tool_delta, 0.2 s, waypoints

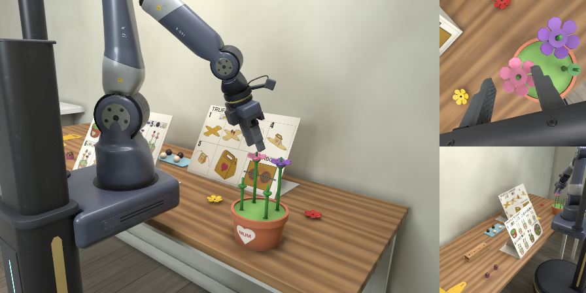R 98 223 843, 36 92 16, 39 0 -92, 46. Base. Camera 475, 1 27 96, 100 -2 0

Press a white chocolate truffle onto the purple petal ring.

R506472485504499490498 B500500500
